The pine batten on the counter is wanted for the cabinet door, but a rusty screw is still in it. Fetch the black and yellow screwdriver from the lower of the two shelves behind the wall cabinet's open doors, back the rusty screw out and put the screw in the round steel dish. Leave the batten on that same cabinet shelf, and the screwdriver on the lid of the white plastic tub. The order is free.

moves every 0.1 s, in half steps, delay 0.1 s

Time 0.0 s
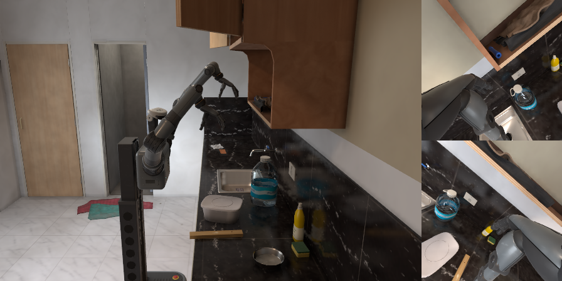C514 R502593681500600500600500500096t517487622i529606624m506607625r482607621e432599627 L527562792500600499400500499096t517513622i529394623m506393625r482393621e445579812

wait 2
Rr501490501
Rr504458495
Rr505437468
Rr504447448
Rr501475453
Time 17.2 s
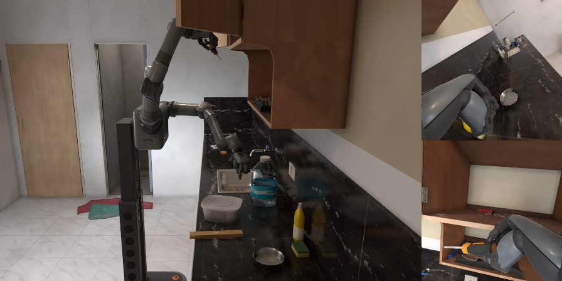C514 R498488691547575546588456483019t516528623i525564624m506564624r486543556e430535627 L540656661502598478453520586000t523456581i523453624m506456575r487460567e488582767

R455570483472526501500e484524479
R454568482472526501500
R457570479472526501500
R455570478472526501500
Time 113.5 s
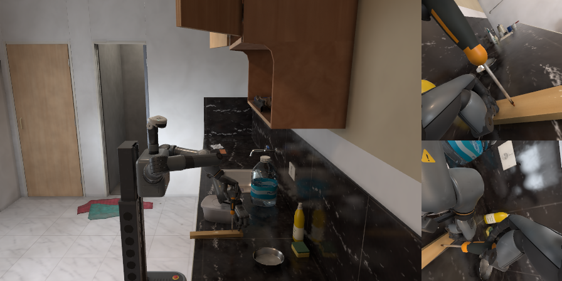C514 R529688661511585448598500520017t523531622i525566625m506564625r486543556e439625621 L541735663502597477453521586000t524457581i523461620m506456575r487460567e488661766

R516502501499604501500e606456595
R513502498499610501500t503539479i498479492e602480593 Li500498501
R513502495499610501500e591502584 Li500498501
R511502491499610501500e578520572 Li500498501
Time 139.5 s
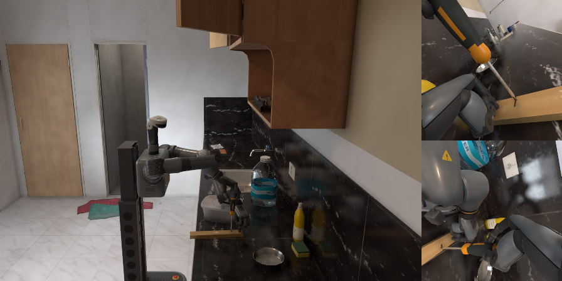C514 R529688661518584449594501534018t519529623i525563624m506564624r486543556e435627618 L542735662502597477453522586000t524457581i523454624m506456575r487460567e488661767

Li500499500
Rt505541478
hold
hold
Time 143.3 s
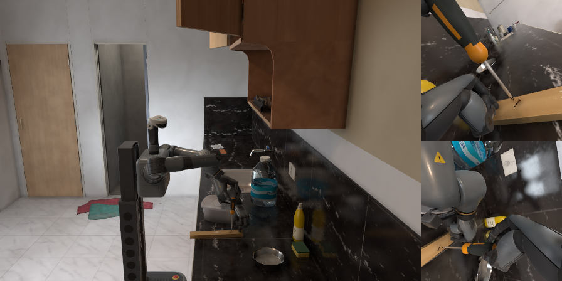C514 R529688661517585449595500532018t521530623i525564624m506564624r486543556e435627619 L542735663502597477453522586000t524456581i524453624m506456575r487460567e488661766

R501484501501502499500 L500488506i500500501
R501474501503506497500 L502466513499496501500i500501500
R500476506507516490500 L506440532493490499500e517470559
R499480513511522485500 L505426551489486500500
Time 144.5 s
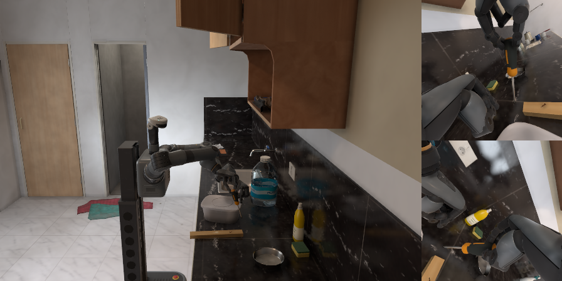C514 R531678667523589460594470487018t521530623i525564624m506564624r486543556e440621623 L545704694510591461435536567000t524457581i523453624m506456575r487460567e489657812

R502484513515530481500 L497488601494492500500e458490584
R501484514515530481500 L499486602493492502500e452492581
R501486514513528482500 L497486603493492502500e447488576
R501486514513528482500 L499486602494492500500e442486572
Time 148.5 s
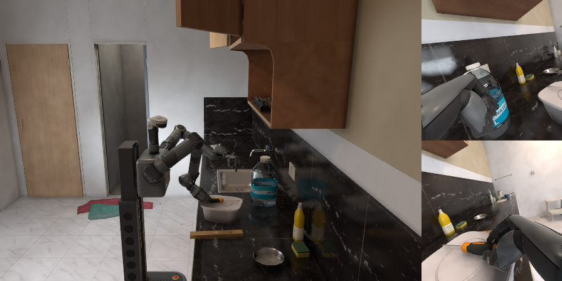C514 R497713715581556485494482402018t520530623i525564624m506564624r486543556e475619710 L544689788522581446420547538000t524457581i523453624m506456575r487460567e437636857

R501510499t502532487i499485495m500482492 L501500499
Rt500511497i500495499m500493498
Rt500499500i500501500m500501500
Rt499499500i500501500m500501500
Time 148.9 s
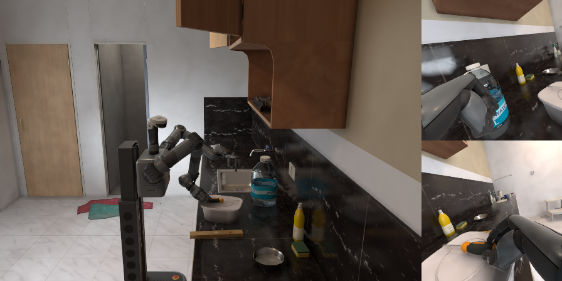C514 R497713715581556484494482402019t521529623i525564624m506564625r486543556e475619711 L544689788522581446420547538000t524457581i523453624m506456575r487460567e437636857

R503508500t499498500i500501500m500502500
R503506500501502501500t499499500i500501500m500502500
Rt498495500i500505500m500506500r500499502
Rt497489500i501512500m500513500r500499505
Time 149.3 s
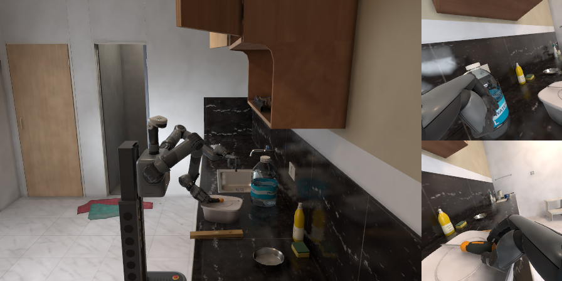C514 R497714715581556484493482402025t521526623i525567624m506566625r486543556e475620711 L544689788522581446420547538000t524457581i523453624m506456575r487460567e437636857

Rt496488500i501514500m500514500r500497506
Rt497493500i501507500m500514500r500498506
Ri500499500m500506500r500499505
Ri500497500m500499500r500500504
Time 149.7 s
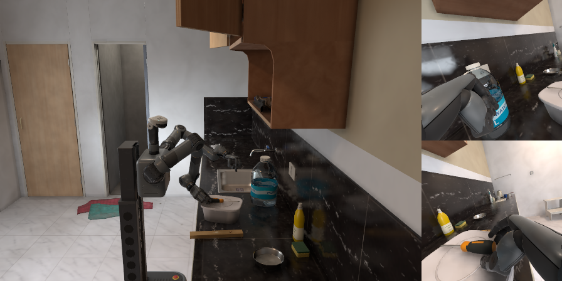C514 R497714715581557484493483402046t519518623i527580625m506581624r487540563e475620711 L544689788522581446420547538000t524457581i523453624m506456575r487460567e437636857

R499498501t497497501m500496501
R496486502t496497501m500496500
R493470499
R490456499t499500500
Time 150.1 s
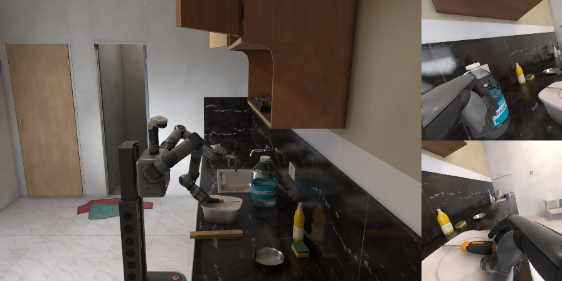C514 R496712715581557484493483402046t516515624i526577625m506578624r487540566e474617709 L544689788522581446420547538000t524457581i523453624m506456575r487460567e437636857

R490452499t501501500e471456487
R490458499e460454499
R493468502t501501500e469466498
R496482502
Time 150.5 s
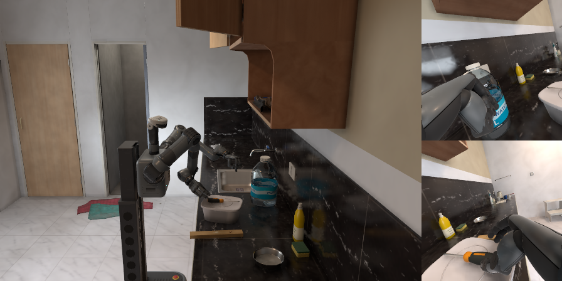C514 R494702715581557485493483402046t516515624i526577625m506578624r487540566e468608707 L544689788522581446420547538000t524457581i523453624m506456575r487460567e437636857

hold
hold
hold
hold
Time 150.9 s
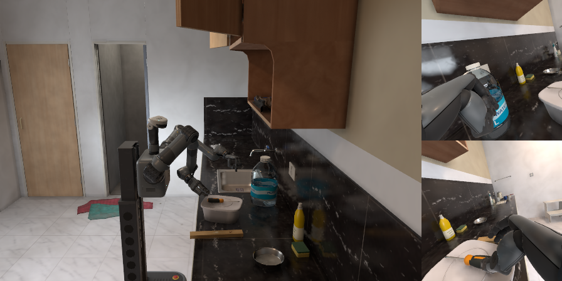C514 R494701715581557484493483402045t516516624i526577625m506578624r487540566e467608707 L544689788522581446420547538000t524457581i523453624m506456575r487460567e437636857

hold
hold
R499500501
hold
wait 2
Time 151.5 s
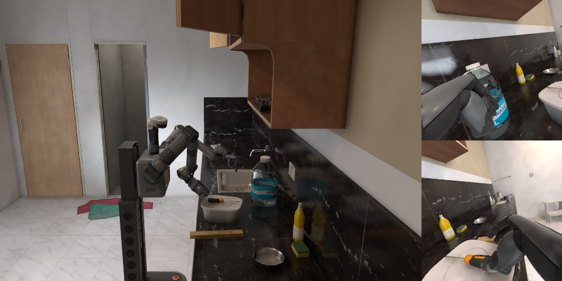C514 R494701716581557484493483402045t516516624i526577625m506578624r487540566e467608707 L544689788522581446420547538000t524457581i523453624m506456575r487460567e437636857

Ri500501501m500499500
Rt501494501i501508502m500490497
Rt501483500i502518501m500473479
Rt500475499i502523499m500471464
Rt500477497i502520497m500479459
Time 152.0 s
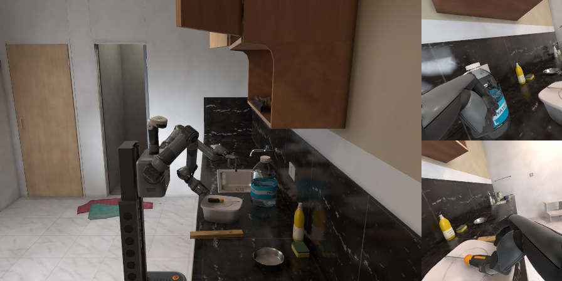C514 R494701716581557484493483402056t517501625i528594626m506552605r487540566e467608707 L544689788522581446420547538000t524457581i523453624m506456575r487460567e437636857

Rm500493475
Rm500497489
Rm500498494
hold
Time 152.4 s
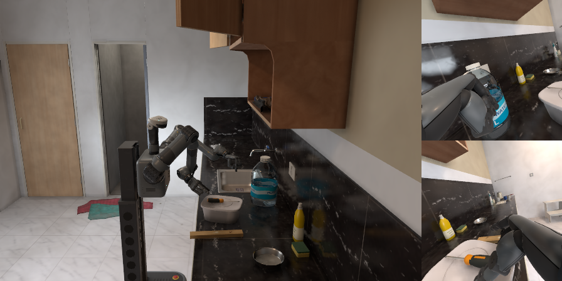C514 R494701716581557484493483402070t517488622i529603624m506544579r487540566e467608707 L544689788522581446420547538000t524457581i523453624m506456575r487460567e437636857

hold
hold
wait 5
R507496487499496507500t500510502i500497501
R516492474499494516500t500516502i499491501
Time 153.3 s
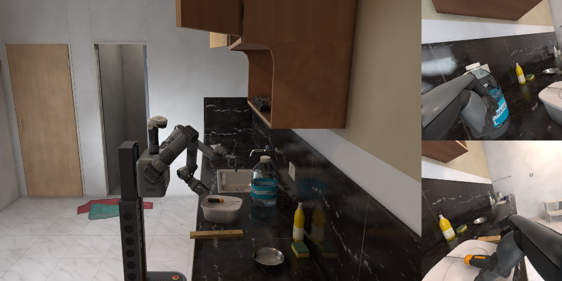C514 R494701716581557484493483402070t517487622i529604624m506543575r487540566e467608707 L544689788522581446420547538000t524457581i523453624m506456575r487460567e437636857

R524490459499492521500t500517497i499489500
R529488451500488527500t500513493i499490499
R533486446500488530500t500512486
R533486446498488531500t500512487i499494493
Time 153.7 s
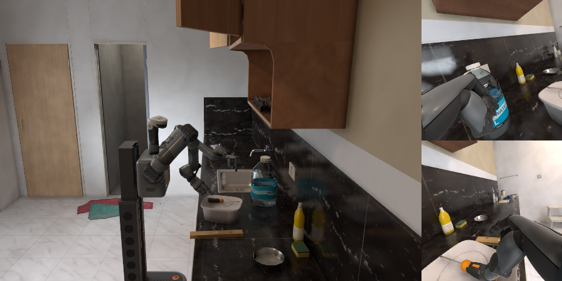C514 R498700708572569489503482402045t517506621i528591626m506543575r487540566e467602692 L544689788522581446420547538000t524457581i523453624m506456575r487460567e437636857

R534488445498486531500t500511491i499490486
R534492445498486531500t500510496i499489485e466490398
R536500443498488531500t500506499i499490490
R537510442498488531500t500505500i499490496e482522402
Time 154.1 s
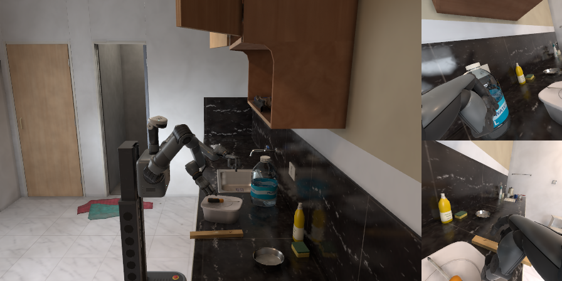C514 R506698695551586496518484403024t517521608i527578611m506543575r487540566e459599663 L544689788522581446420547538000t524457581i523453624m506456575r487460567e437636857

R541522437498486531500i499490499e494550391
R542534433498488531500i499495500e500570391
R544548432498488528500t500500499i499495500e502578407
R542558433500488527500t500500499e503572429
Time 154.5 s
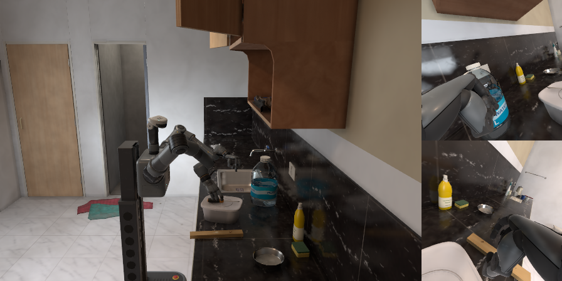C514 R513703683533595499529489405015t517524608i526568609m506543575r487540566e458609645 L544689788522581446420547538000t524457581i523453624m506456575r487460567e437636857

R541564437498488526500t500502500e506564449
R539566443498490523500t500503500e510550468
R537566445499490521500t501503499i500495498m500500499e513540482
R535560448501490520500t500501500i500499500e512542484
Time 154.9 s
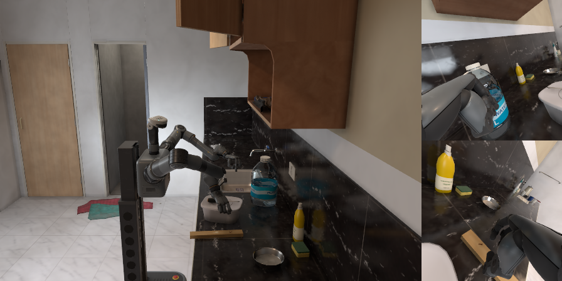C514 R521717668513599500539495408012t517526608i526565609m506543575r487540566e460623633 L544689788522581446420547538000t524457581i523453624m506456575r487460567e437636857

R527548459499494516500t500503499i500497499e511538485
R517534472499496510500t499500501i500503501e510522495
R509516487
R503504497501498501500t500499501
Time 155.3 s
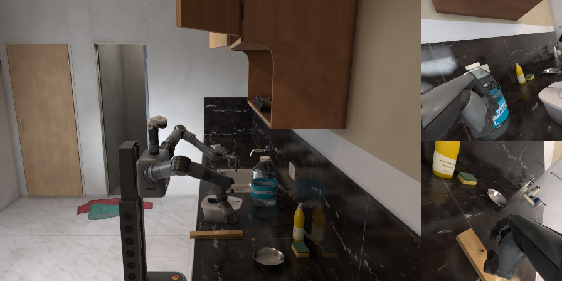C514 R526728659500600500544500410008t517528607i525563608m506543575r487540566e462630631 L544689788522582446420547538000t524457581i523453624m506456575r487460567e437636857

hold
R499498501500500500500
R499502501
R500518503
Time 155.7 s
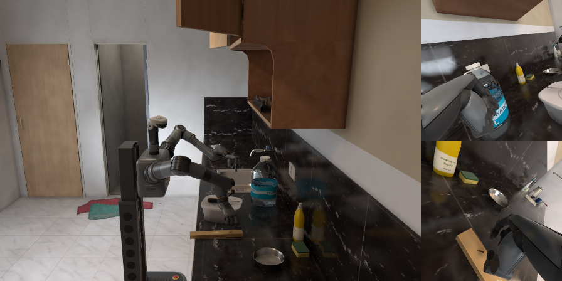C514 R527728658500600500545500410011t517527608i526565609m506543575r487540566e462630631 L544689788522581446420547538000t524457581i523453624m506456575r487460567e437636857

R500534506
R500536506
R502532504
R501528501
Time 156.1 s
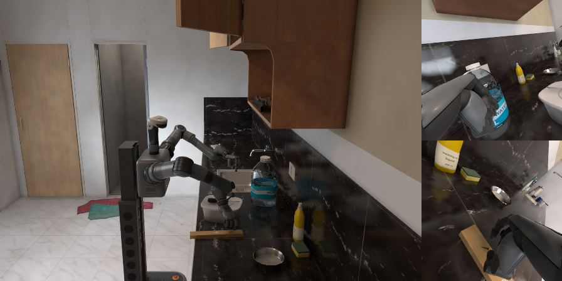C514 R527734659499600500545500410011t517527608i526565609m506543574r487540566e466632632 L544689788522581446420547538000t524457581i523453624m506456575r487460567e437636857

R499524501
R499514501
R500504500
hold
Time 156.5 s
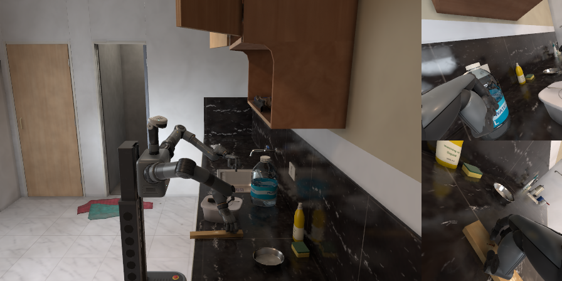C514 R527739660500600500545500410011t517527608i526565609m506543574r487540566e468634634 L544689788522581446420547538000t524457581i523453624m506456575r487460567e437636857

Rt500503500i500497500
Rt500505500i500495500
hold
Ri500495500
Ri500495500
